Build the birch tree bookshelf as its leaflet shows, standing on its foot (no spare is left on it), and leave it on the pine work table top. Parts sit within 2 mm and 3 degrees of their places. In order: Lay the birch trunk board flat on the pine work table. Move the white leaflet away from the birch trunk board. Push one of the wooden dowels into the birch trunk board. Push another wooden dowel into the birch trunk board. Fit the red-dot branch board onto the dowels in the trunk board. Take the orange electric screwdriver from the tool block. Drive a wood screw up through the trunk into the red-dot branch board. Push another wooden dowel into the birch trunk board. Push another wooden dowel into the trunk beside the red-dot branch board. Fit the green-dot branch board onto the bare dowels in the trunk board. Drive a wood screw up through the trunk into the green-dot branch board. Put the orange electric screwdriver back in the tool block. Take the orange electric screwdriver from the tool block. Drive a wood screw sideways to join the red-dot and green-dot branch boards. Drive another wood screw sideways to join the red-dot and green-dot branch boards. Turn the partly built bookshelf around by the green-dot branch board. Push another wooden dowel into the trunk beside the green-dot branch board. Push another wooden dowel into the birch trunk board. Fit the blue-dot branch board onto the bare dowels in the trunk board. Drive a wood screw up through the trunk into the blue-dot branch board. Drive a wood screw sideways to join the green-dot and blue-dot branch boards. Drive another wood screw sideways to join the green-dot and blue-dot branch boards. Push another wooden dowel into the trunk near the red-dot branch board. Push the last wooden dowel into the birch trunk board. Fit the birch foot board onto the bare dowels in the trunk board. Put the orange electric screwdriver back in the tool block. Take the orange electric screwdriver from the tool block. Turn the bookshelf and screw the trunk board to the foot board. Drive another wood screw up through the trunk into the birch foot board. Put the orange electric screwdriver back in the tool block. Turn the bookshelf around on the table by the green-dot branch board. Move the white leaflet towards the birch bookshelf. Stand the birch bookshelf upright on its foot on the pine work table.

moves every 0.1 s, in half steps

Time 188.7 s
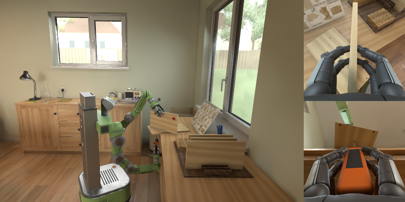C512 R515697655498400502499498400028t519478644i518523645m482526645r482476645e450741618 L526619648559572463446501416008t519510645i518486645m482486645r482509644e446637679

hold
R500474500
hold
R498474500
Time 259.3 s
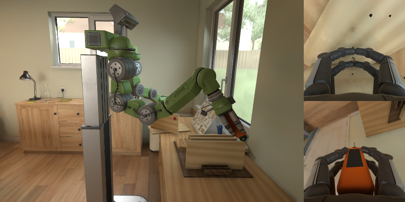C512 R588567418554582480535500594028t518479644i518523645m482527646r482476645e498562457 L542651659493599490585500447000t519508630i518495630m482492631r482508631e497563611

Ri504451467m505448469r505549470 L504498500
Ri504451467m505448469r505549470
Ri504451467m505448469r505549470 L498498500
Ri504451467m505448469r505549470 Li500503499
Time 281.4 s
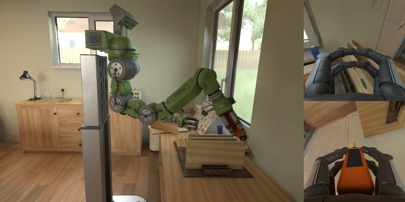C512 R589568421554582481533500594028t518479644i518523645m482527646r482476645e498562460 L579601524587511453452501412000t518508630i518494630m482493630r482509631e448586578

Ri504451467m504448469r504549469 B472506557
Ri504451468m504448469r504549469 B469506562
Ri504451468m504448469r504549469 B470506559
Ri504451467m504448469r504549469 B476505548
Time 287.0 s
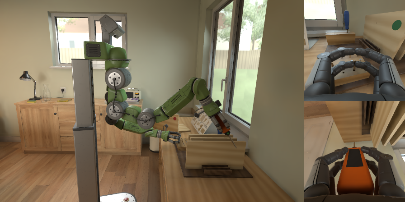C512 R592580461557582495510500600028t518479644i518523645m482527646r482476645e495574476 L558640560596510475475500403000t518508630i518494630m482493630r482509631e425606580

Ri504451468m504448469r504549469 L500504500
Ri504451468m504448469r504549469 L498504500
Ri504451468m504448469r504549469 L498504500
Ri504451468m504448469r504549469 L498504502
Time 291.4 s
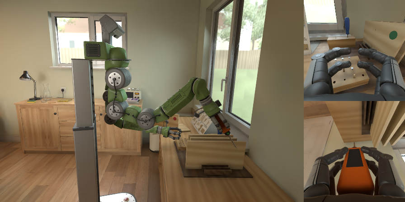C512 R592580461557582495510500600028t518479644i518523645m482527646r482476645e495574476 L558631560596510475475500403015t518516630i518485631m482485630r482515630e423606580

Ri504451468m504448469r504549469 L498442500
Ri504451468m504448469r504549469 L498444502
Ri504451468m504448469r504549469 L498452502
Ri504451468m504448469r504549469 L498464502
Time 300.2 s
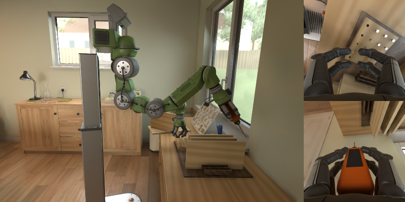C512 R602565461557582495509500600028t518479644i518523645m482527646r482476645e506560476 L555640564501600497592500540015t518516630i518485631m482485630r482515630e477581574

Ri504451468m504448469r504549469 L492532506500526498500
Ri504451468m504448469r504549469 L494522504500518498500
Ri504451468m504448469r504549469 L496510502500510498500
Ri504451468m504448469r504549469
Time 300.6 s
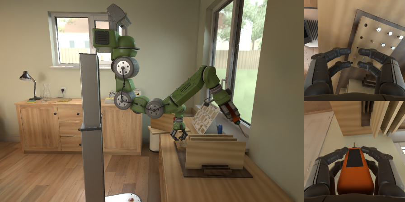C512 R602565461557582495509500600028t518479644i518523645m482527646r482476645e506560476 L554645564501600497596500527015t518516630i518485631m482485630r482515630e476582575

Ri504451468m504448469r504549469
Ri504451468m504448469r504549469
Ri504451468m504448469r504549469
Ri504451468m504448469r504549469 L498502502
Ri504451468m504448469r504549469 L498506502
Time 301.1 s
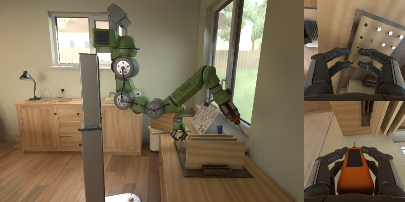C512 R602565461557582495509500600028t518479644i518523645m482527646r482476645e506560476 L554646564501600497596499527015t518516630i518485631m482485630r482515630e476582575

Ri504451468m504448469r504549469 L498512502500500502500
Ri504451468m504448469r504549469 L498514502
Ri504451468m504448469r504549469 L498512502
Ri504451468m504448469r504549469 L498512502
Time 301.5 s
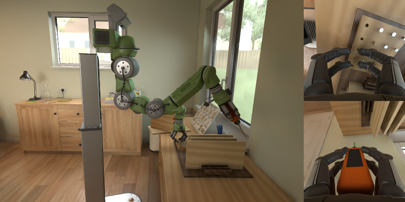C512 R602565461557582495509500600028t518479644i518523645m482527646r482476645e506560476 L554648564500600497596501527015t518516630i518485631m482485630r482515630e477582575

Ri504451468m504448469r504549469 L498508502
Ri504451468m504448469r504549469 L496504502
Ri504451468m504448469r504549469 L498502502
Ri504451468m504448469r504549469 L498500500
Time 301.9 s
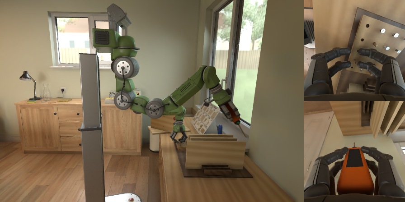C512 R602565461557582495509500600028t518479644i518523645m482527646r482476645e506560476 L554650564500600497596501526015t518516630i518485631m482485630r482515630e477582575

Ri504451468m504448469r504549469
Ri504451468m504448469r504549469 Lt500496500i500504500m500503500r500497500
Ri504451468m504448469r504549469 Lt500494500i500505500m500505500r500495500
Ri504451468m504448469r504549469 Li500505500
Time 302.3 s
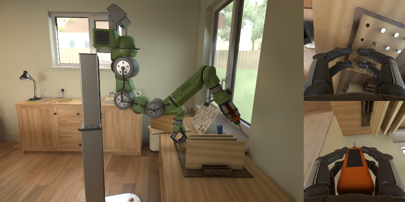C512 R602565461557582495509500600028t518479644i518523645m482527646r482476645e506560476 L554650564500600497596500526008t518511630i518488631m482488630r482512631e477582575

Ri504451468m504448469r504549469 Lt500496500i500505500m500505500r500495500
Ri504451468m504448469r504549469 Lt500497500i500505500m500505500r500495500
Ri504451468m504448469r504549469 Lt500497500i500505500m500505500r500495500
Ri504451468m504448469r504549469 Lt500497500i500505500m500505500r500495500
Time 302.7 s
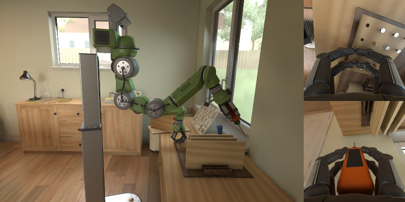C512 R602565461557582495509500600028t518479644i518523645m482527646r482476645e506560476 L554650564501600497596500526000t518508630i518493631m482492631r482508631e477582575

Ri504451468m504448469r504549469 Lt500496500m500499500r500500499
Ri504451468m504448469r504549469 Lt500500499i500503498m500503498r500497498
Ri504451468m504448469r504549469 L498496502t500500498i500503497m500504497r500496497
Ri504451468m504448469r504549469 L498490502
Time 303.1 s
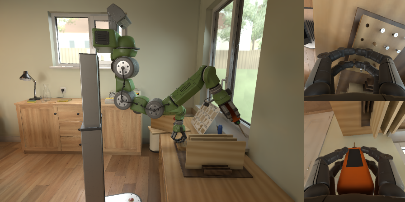C512 R602565461557582495509500600028t518479644i518523645m482527646r482476645e506560476 L554649564500600497596500527000t518508630i518495631m482492631r482508631e477582575

Ri504451468m504448469r504549469 L498484502m500504498
Ri504451468m504448469r504549469 L496482502
Ri504451468m504448469r504549469 L496482500
Ri504451468m504448469r504549469 L498484500
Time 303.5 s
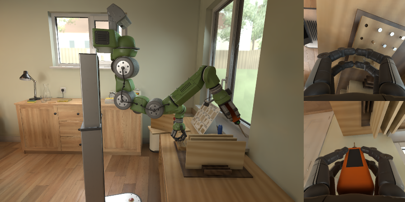C512 R602565461557582495509500600028t518479644i518523645m482527646r482476645e506560476 L554646564501600497596500526000t518508630i518495630m482492631r482508631e477582575

Ri504451468m504448469r504549469 L498486502
Ri504451468m504448469r504549469 L498492502
Ri504451468m504448469r504549469 L498496502
Ri504451468m504448469r504549469
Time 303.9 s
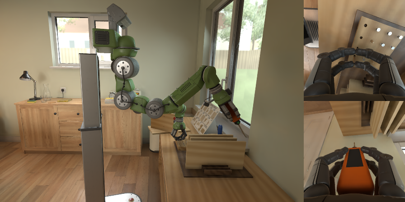C512 R602565461557582495509500600028t518479644i518523645m482527646r482476645e506560476 L554645564500600497596500527000t518508630i518495630m482492631r482508631e477582575

Ri504451468m504448469r504549469
Ri504451468m504448469r504549469
Ri504451468m504448469r504549469
Ri504451468m504448469r504549469
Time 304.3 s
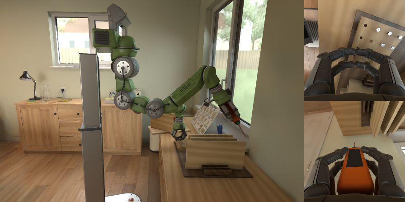C512 R602565461557582495509500600028t518479644i518523645m482527646r482476645e506560476 L554645564500600497596500527000t518508630i518495630m482492631r482508631e477582575

Ri504451468m504448469r504549469 L498490500
Ri504451468m504448469r504549469 L498464500
Ri504451468m504448469r504549469 L498434502
Ri504451468m504448469r504549469 L496410502
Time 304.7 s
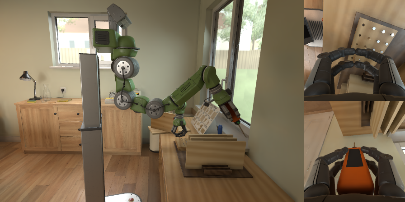C512 R602565461557582495509500600028t518479644i518523645m482527646r482476645e506560476 L554636564501600497596500527000t518508630i518495630m482492631r482508631e477581575

Ri504451468m504448469r504549469 L496396502
Ri504451468m504448469r504549469 L498388502
Ri504451468m504448469r504549469 L500386502
Ri504451468m504448469r504549469 L500392502500498502500
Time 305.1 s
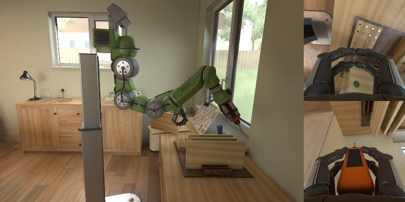C512 R602565461557582495509500600028t518479644i518523645m482527646r482476645e506560476 L554612564502600497596499527000t518508630i518495630m482492631r482508631e479575574

Ri504451468m504448469r504549469 L500402504500494502500
Ri504451468m504448469r504549469 L498424508500486502500
Ri504451468m504448469r504549469 L498450514500478504500
Ri504451468m504448469r504549469 L502476520500470504500
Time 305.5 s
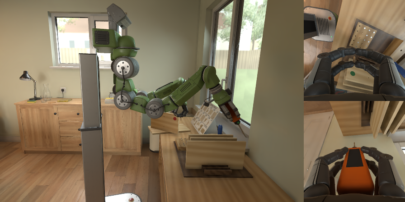C512 R602565461557582495509500600028t518479644i518523645m482527646r482476645e506560476 L555599566501600497592501538000t518508630i518495630m482492631r482508631e482564575

Ri504451468m504448469r504549469 L504490522498464502500
Ri504451468m504448469r504549469 L504498522498462502500
Ri504451468m504448469r504549469 L502498522500462502500
Ri504451468m504448469r504549469 L502498522500462502500
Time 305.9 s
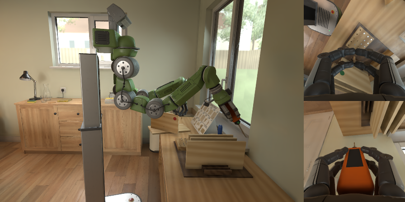C512 R603565461557582495509500600028t518479644i518523645m482527646r482476645e506560476 L556598571500600496578502562000t518508630i518495630m482492631r482508631e483562576

Ri504451468m504448469r504549469 L502498522500462502500
Ri504451468m504448469r504549469 L502500522500462502500
Ri504451468m504448469r504549469 L502498524500462500500
Ri504451468m505448469r504549469 L502498524500462500500
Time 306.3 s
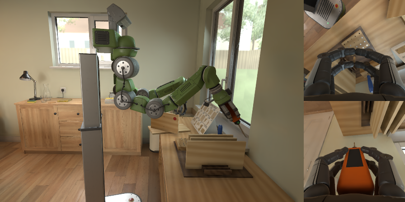C512 R602565461557582495509500600028t518479644i518523645m482527646r482476645e506560476 L557598575500600496558503581000t518508630i518495630m482492631r482508631e484560578

Ri504451468m505448469r504549469 L502498522498462502500
Ri504451468m505448469r504549469 L502498522498462502500
Ri504451468m505448469r504549469 L502498522500462502500
Ri504451468m505448469r504549469 L500500524500462502500
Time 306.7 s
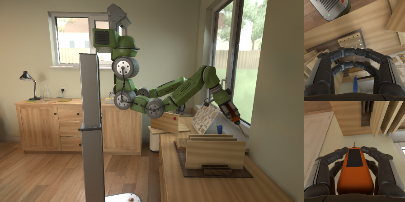C512 R602565461557582495509500600028t518479644i518523645m482527646r482476645e506560476 L558598579499600495536505593000t518508630i518495630m482492631r482508631e484558580

Ri504451468m505448469r504549469 L500498524500462502500
Ri504451468m505448469r504549469 L500498524500462502500
Ri504451468m505448469r504549469 L500498524500462502500
Ri504451468m505448469r504549469 L500498524500462502500
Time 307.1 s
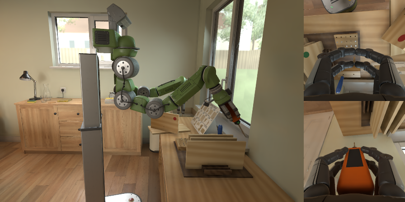C512 R602565461557582495509500600028t518479644i518523645m482527646r482476645e506560476 L559598584499600495505505600000t518508630i518495630m482492631r482508631e485556582

Ri504451468m505448469r504549469 L498498522500462502500
Ri504451468m505448469r504549469 L500498522500462502500
Ri504451468m505448469r504549469 L500500524500462502500
Ri504451468m505448469r504549469 L500498524500462502500
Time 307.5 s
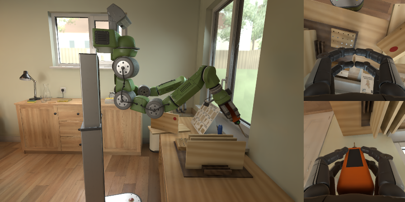C512 R602565461557582495509500600028t518479644i518523645m482527646r482476645e506560476 L559598588498600494481505598000t518508630i518495630m482492631r482508631e485554583

Ri504451468m505448469r504549469 L500498524500460502500
Ri504451468m505448469r504549469 L498498524500460502500
Ri504451468m505448469r504549469 L498498524500462502500
Ri504451468m505448469r504549469 L498498524502462502500
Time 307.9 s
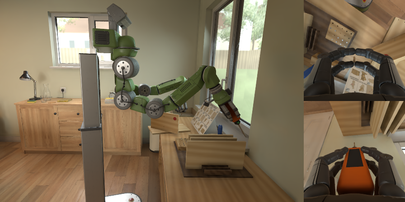C512 R602565461557582495509500600028t518479644i518523645m482527646r482476645e506560476 L560598594498600494450504587000t518508630i518495630m482492631r482508631e486552585

Ri504451468m505448469r504549469 L498500524502462502500
Ri504451468m505448469r504549469 L496500524500462502500
Ri504451468m505448469r504549469 L496498524500462502500
Ri504451468m505448469r504549469 L496496524500462502500
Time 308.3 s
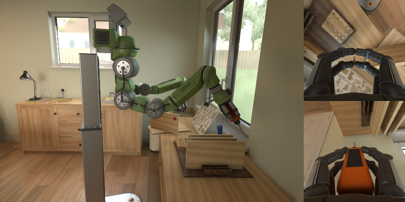C512 R602565461557582495509500600028t518479644i518523645m482527646r482476645e506560476 L559598599498600494428503569000t518508630i518495630m482492631r482508631e486550587

Ri504451468m505448469r504549469 L496498524500462504500
Ri504451468m505448469r504549469 L496498524500462504500
Ri504451468m505448469r504549469 L496498524502462502500
Ri504451468m505448469r504549469 L496500524502462502500
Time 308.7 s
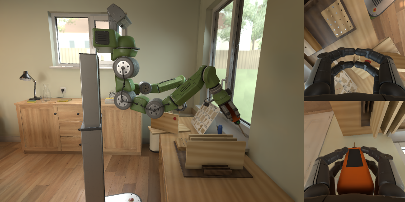C512 R602565461557582495509500600028t518479644i518523645m482527646r482476645e506560476 L559598604497600494411500546000t518508630i518495630m482492631r482508631e486548589

Ri504451468m505448469r504549469 L496500524500462502500
Ri504451468m505448469r504549469e502500500 L496498526500462502500e504476512
Ri504451468m505448469r504549469 L496498526500462502500
Ri504451468m505448469r504549469 L496498524502462502500
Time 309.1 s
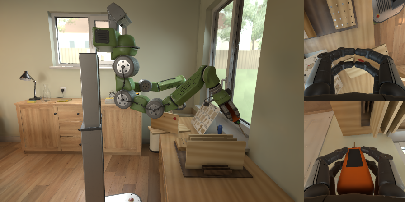C512 R602565461557582495509500600028t518479644i518523645m482527646r482476645e506560476 L559598609497600493402498520000t518508630i518495630m482492631r482508631e487544591

Ri504451468m505448469r504549469 L494500520502466502500
Ri504451468m505448469r504549469 L496498512500480502500
Ri504451468m505448469r504549469
Ri504451468m505448469r504549469
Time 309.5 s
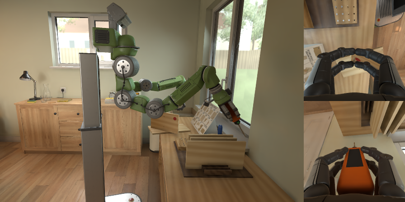C512 R602565461557582495509500600028t518479644i518523645m482527646r482476645e506560476 L559599611496600493400497507000t518508630i518495630m482492631r482508631e487543593

Ri504451468m505448469r504549469
Ri504451468m505448469r504549469 L496498502500496500500
Ri504451468m505448469r504549469 L496498512500482500500
Ri504451468m505448469r504549469 L494498522502468502500e504504510
Ri504451468m505448469r504549469 L492498526502462502500e506506512
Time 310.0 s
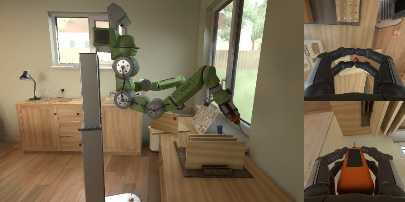C512 R602565461557582495509500600028t518479644i518523645m482527646r482476645e506560476 L559598612497600493400497499000t518508630i518495630m482492631r482508631e487543594

Ri504451468m505448469r504549469 L492498524500462504500e504502512
Ri504451468m505448469r504549469 L494498524500462504500
Ri504451468m505448469r504549469 L492500524502462504500
Ri504451468m505448469r504549469e502496500 L492498524502462502500e504504512
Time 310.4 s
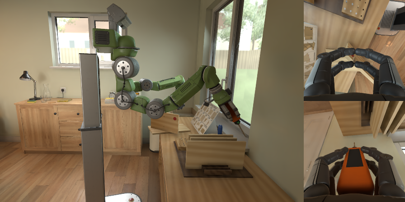C512 R602565461557582495509500600028t518479644i518523645m482527646r482476645e506560476 L557599618496600492404494471000t518508630i518495630m482492631r482508631e488542596

Ri504451468m505448469r504549469 L492498524502462502500e504504512
Ri504451468m505448469r504549469 L492498526500462502500e504498512
Ri504451468m505448469r504549469 L492498524500462502500e506496512
Ri504451468m505448469r504549469 L494500524502462504500e506502512
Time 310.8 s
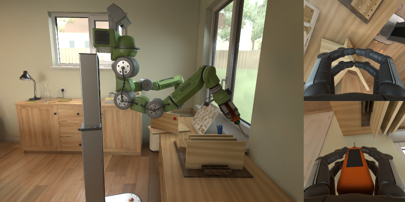C512 R602565461557582495509500600028t518479644i518523645m482527646r482476645e506560476 L556598623496600492418492443000t518508630i518495630m482492631r482508631e488542598

Ri504451468m505448469r504549469 L492498524502462504500e506502512
Ri504451468m505448469r504549469 L492498524502462504500e504496512
Ri504451468m505448469r504549469 L490498524502462502500e502496512
Ri504451468m505448469r504549469e502496500 L488498524502462502500e502506512
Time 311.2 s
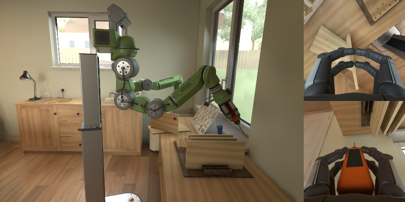C512 R602565461557582495509500600028t518479644i518523645m482527646r482476645e506560476 L555598628496600492438491422000t518508630i518495630m482492631r482508631e488542601

Ri504451468m505448469r504549469 L488500524502462504500e504504512
Ri504451468m505448469r504549469 L490498524502462504500e506496514
Ri504451468m505448469r504549469 L490498524502462504500e504492514
Ri504451468m505448469r504549469 L490500524502462504500e502498512
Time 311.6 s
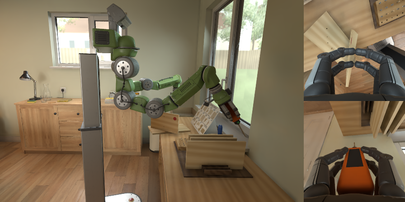C512 R602565461557582495509500600028t518479644i518523645m482527646r482476645e505559476 L554598633495600492459490409000t518508630i518495630m482492631r482508631e488542603

Ri504451468m505448469r504549469 L490498524502462502500e502502514
Ri504451468m505448469r504549469 L488498524502462502500e502500514
Ri504451468m505448469r504549469 L488498524502462504500e502494514
Ri504451468m505448469r504549469 L488498524502462504500e504498514
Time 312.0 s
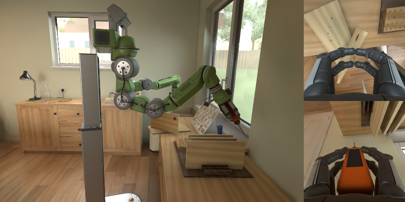C512 R602565461557582495509500600028t518479644i518523645m482527646r482476645e505559476 L552598639495599491490491401000t518508630i518495630m482492631r482508631e488541605

Ri504451468m505448469r504549469e504498500 L488498524502462504500e504506514
Ri504451468m505448469r504549469 L488498524502462504500e504502514
Ri504451468m505448469r504549469 L488498524502462504500e502494514
Ri504451468m505448469r504549469 L486500522502462504500e500492512
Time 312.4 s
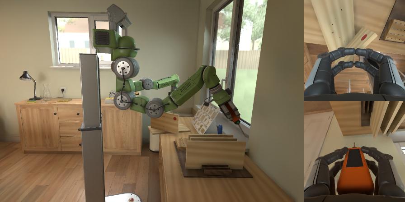C512 R602565461557582495509500600028t518479644i518523645m482527646r482476645e505559476 L550598644494599491518492402000t518508630i518495630m482492631r482508631e488541608

Ri504451468m505448469r504549469 L486500522502462504500e500500512
Ri504451468m505448469r504549469e504498500 L486498522502462502500e500506512
Ri504451468m505448469r504549469 L486498524502462504500e500500514
Ri504451468m505448469r504549469 L486498524502462504500e502492514
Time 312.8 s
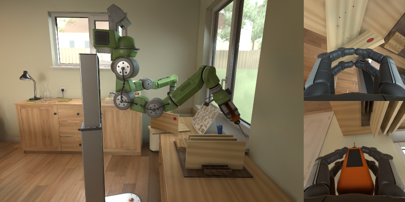C512 R602565461557582495509500600028t518479644i518523645m482527646r482476645e505559476 L547598649494599490545494411000t518508630i518495630m482492631r482508631e487541611

Ri504451468m505448469r504549469 L486498522502462504500e502494512
Ri504451468m505448469r504549469e502498500 L486498522502462504500e500504512
Ri504451468m505448469r504549469 L486498524502462504500e502502514
Ri504451468m505448469r504549469 L486498524502462504500e502496514
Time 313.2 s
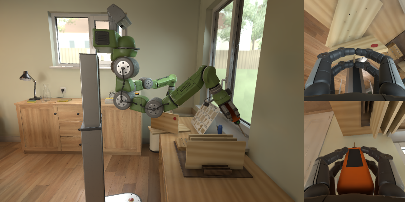C512 R602565461557582495509500600028t518479644i518523645m482527646r482476645e505559476 L545598654494599490568497427000t518508630i518495630m482492631r482508631e487541613

Ri504451468m505448469r504549469 L486502522502464504500
Ri504451468m505448469r504549469e508506500 L488516518502470504500e502494508
Ri504451468m505448469r504549469 L490536514502476502500
Ri504451468m505448469r504549469 L492564508502484502500
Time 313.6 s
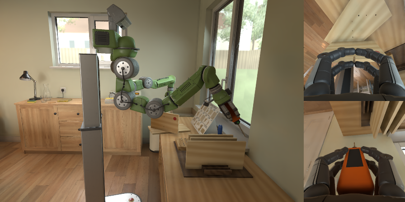C512 R602565461557582495509500600028t518479644i518523645m482527646r482476645e506560476 L543601657493599489582499443000t518508630i518495630m482492631r482508631e487541616

Ri504451468m505448469r504549469 L494588504502492500500
Ri504451468m505448469r504549469 L496604502
Ri504451468m505448469r504549469 L496610500
Ri504451468m505448469r504549469 L498610498
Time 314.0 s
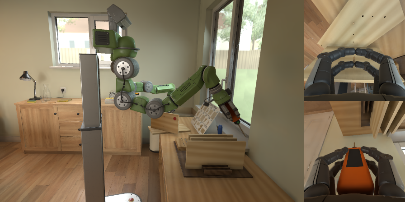C512 R602565461557582495509500600028t518479644i518523645m482527646r482476645e506560476 L542623658493599489585500448000t518508630i518495630m482492631r482508631e487550617

Ri504451468m505448469r504549469 L498610498
Ri504451468m505448469r504549469 L498604498
Ri504451468m505448469r504549469 L498592498
Ri504451468m505448469r504549469 L498566500
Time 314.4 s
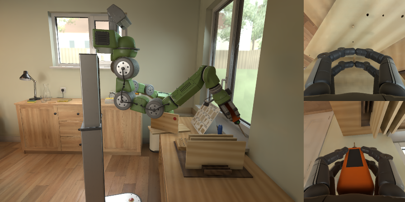C512 R602565461557582495509500600028t518479644i518523645m482527646r482476645e506560476 L542645658493599489585500448000t518508630i518495630m482492631r482508631e491556619

Ri504451468m505448469r504549469 L498540500
Ri504451468m505448469r504549469 L498516500
Ri504451468m505448469r504549469 L498504498
Ri504451468m505448469r504549469
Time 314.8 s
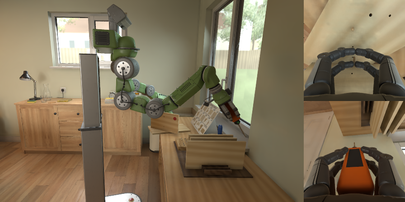C512 R602565461557582495509500600028t518479644i518523645m482527646r482476645e505560476 L542651658493599489585500448000t518508630i518495630m482492631r482508631e492557620

Ri504451468m505448469r504549469
Ri504451468m505448469r504549469
Ri504451468m505448469r505549469
Ri504451468m505448469r505549469 L498498498
Ri504451468m505448469r505549469
Ri504451468m505448469r505549469
Ri504451468m505448469r505549469
Ri504451468m505448469r505549469
Ri504451468m505448469r505549469
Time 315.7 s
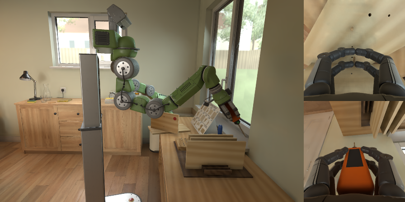C512 R602565461557582495509500600028t518479644i518523645m482527646r482476645e506560476 L542651658493599490585500447000t518508630i518495630m482492631r482508631e492557620

Ri504451468m505448469r505549469 L494498496e498508498
Ri504451468m505448469r505549469 L490498496e494510494
Ri504451468m505448469r505549469 L488500496e492510494
Ri504451468m505448469r505549469 L486500496e492506496
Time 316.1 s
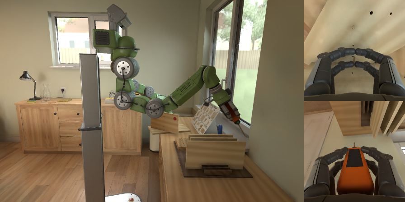C512 R602565461557582495509500600028t518479644i518523645m482527646r482476645e505560476 L541651658494599490585500447000t518508630i518495630m482492631r482508631e490559619

Ri504451468m505448469r505549469 L488504494e494506496
Ri504451468m505448469r505549469 L492504498e498502500
Ri504451468m505448469r505549469 L494506498e502500502
Ri504451468m505448469r505549469 L496506500e504498504
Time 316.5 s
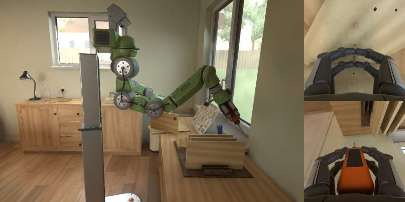C512 R602565461557582495509500600028t518479644i518523645m482527646r482476645e505559476 L540652657494599490585500448000t518508630i518495630m482492631r482508631e489560618

Ri504451468m505448469r505549469 L498504498e506498504
Ri504451468m505448469r505549469 L498504498e504498504
Ri504451468m505448469r505549469 L498502498e504500502
Ri504451468m505448469r505549469
